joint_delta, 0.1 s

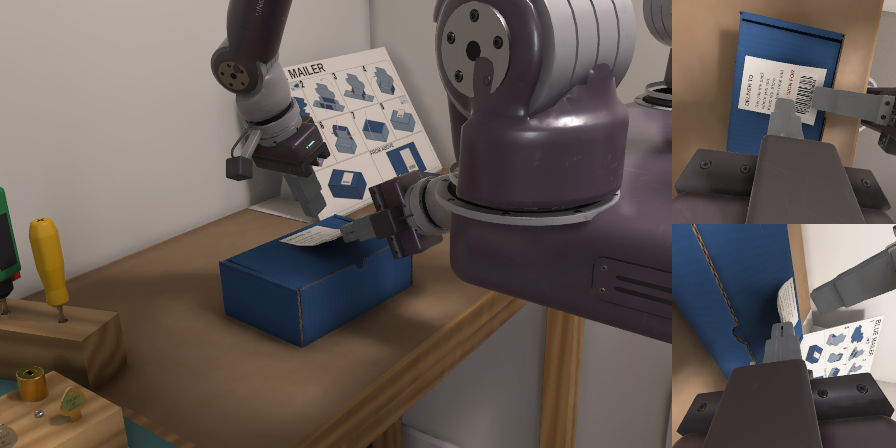R joints -48 29 68 90 46 -70 -84, 418 -16 961, 91 0 -42, 42 -1 91, 0. L joints -12 26 48 70 41 39 -110, 470 7 995, -1 -42 -91, -100 0 1, 0. Torso joints 819. Base. Camera -181 642 1300, 65 -68 -35, -73 -68 -5

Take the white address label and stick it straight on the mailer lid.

R497521504484500495507499 L485522507483520484493500
